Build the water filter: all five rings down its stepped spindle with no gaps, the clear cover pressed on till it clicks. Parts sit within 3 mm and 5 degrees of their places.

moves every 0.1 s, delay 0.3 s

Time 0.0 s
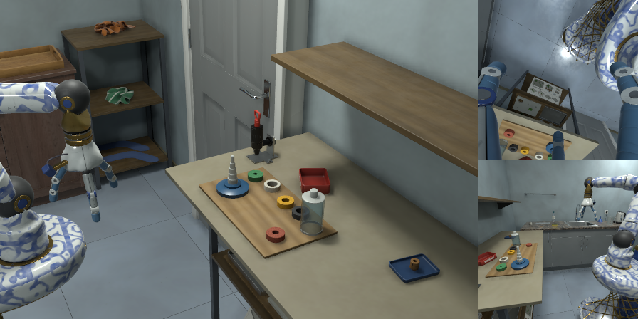C528 R413679535500600500457500590142t500418647i571541647m429541647e333628542

hold
R500497500
R500491500e500491500
R500483500e500482500
R500477500e500478500
R500474500e501479501
R500476500e501480501
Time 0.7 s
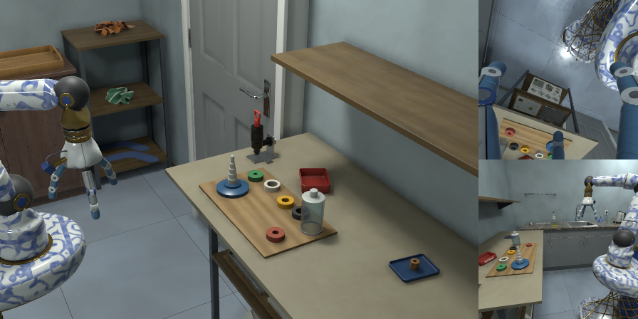C528 R413676535500600500457499590142t500418647i571541647m429541647e333626542

R500479500e500480500
R500481500e500480500
R500481500e500480500
R500485500e500480499
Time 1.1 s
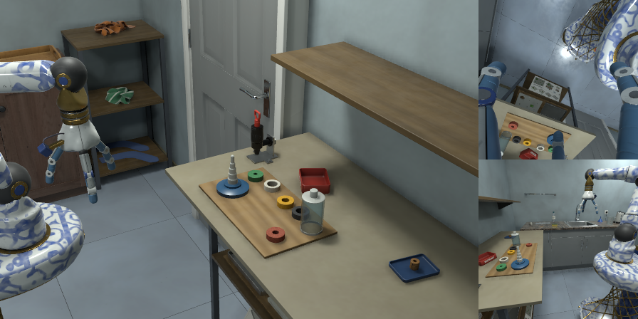C528 R413665535500600500457500590142t500418647i571541647m429541647e333615542

R500492500e499485499
Re499494499
hold
hold
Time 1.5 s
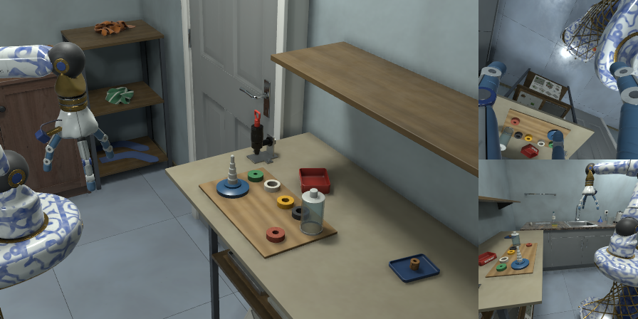C528 R413658535500600500457499590142t500418647i571541647m429541647e333607542

hold
hold
B503499500
B511497500
B519494500
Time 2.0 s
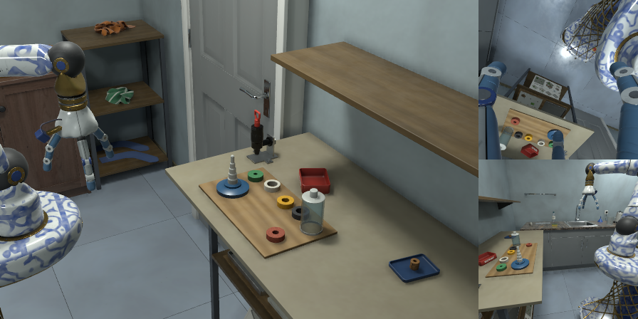C528 R413658535500600500457499590142t500418647i571541647m429541647e333607542

R503500501 B527492500
B534490500
B540488500
B544487499
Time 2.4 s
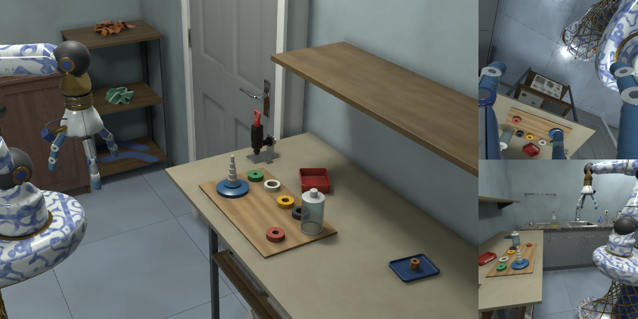C528 R417658536500600500457500590142t500418647i571541647m429541647e337607543

B546487499
B546487500
B545487500
B542487500
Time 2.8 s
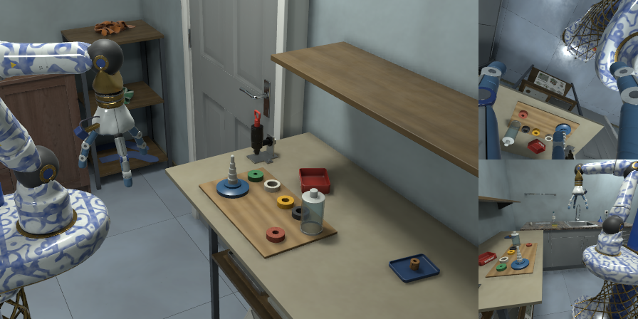C528 R435658538500600500457500590142t500418647i571541647m429541647e355607545

B536489500
B530491500
B523493500
B514496500
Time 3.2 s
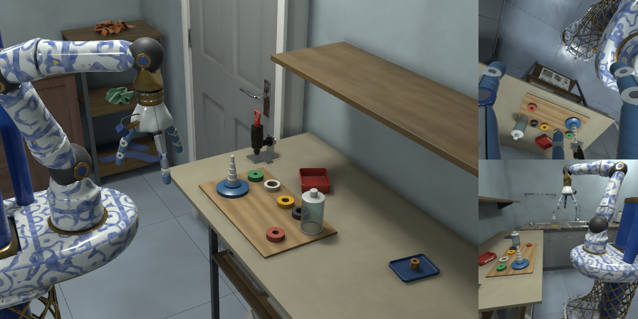C528 R457658541500600500457499590142t500418647i571541647m429541647e378607549

hold
hold
hold
hold
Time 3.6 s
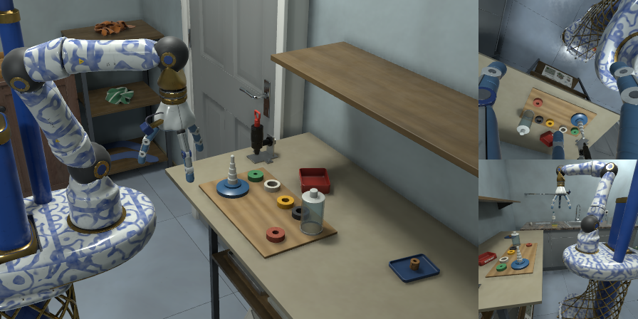C528 R466659543499600500457499590142t500418647i571541647m429541647e385607550

R505505509t500503500i497499500m503498500
R510510518t500509500i492496500m507496500
R518516529500501500500t500512500i490494500m510494500
R522520536t500511500i491494500m509495500
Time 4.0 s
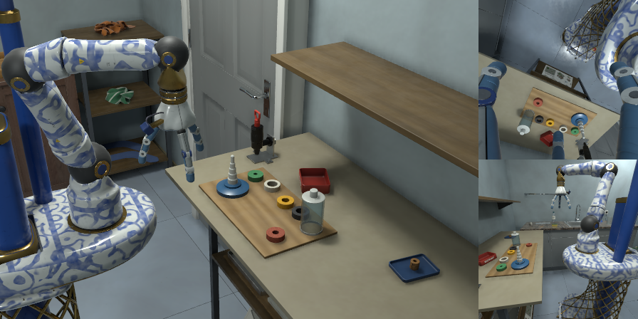C528 R466659543500600500457499590142t500418647i571541647m429541647e385606550

R523522539500502500500t500508500i491494500m509495500
R524522540t500506500i491495500m509495500
R524523541501502499500t500505500i491495500m509495500
R524523541501503499500t500505500i491495500m509495500
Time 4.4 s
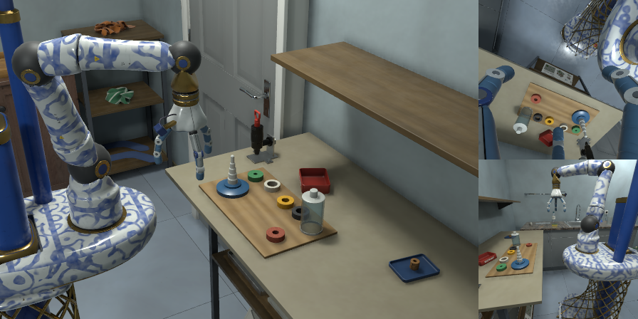C528 R472665554499600500458500591124t500430647i561535647m439535647e391604554

R524523540500503499500t500506500i491495500m509495500
R524522540500503499500t500507500i490495500m509494500
R524522540501503499500t500508500i490494500m510494500
R525523540501503499500t500508500i490494500m510494500
